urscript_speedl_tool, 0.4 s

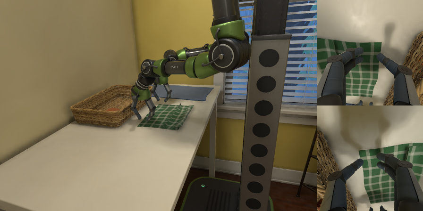R -7 396 1172, 3 100 -1, 93 -4 -36, 31, tips 0 -25 146, 12 23 147, -12 23 147. L -95 397 929, 4 100 -1, -93 4 36, 30, tips 0 24 146, 12 -24 146, -12 -23 146. Base. Camera 1220, -2 35 94, 100 7 0

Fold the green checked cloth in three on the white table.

speedl(in_tool([-0.001, -0.007, 0.049, 0.00, 0.00, 0.00]), a=5) # right
rq_move(193) # right
set_thumb([0.000, 0.000, 0.000]) # right
set_index([0.000, 0.000, 0.000]) # right
set_middle([0.000, 0.000, 0.000]) # right
speedl(in_tool([0.001, 0.007, 0.050, -0.02, 0.01, 0.00]), a=5) # left
rq_move(193) # left
set_thumb([0.000, 0.000, 0.000]) # left
set_index([0.000, 0.000, 0.000]) # left
set_middle([0.000, 0.000, 0.000]) # left
set_base([0.000, 0.000, 0.000])
